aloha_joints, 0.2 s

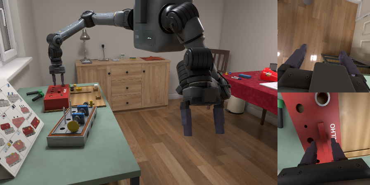R joints 99 62 -127 86 -62 6 36, 470 -482 131, 0 -1 -100, -98 20 0, 40. L joints -25 18 41 134 46 -108 9, 221 595 227, 16 41 -90, 98 -19 9, 94. Torso joints 576. Base. Camera 634 980 511, -45 -84 -31, -88 47 1
[-0.444, 0.308, 0.714, 2.341, 0.807, -1.878, 0.156, 1.00, 1.727, 1.083, -2.211, 1.502, -1.077, 0.100, 0.621, 0.43, 0.576, 0.000, 0.000, 0.000]

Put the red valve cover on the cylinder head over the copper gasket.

[-0.444, 0.307, 0.714, 2.341, 0.807, -1.878, 0.156, 1.00, 1.693, 1.077, -2.208, 1.486, -1.042, 0.098, 0.618, 0.43, 0.576, 0.000, 0.000, 0.000]
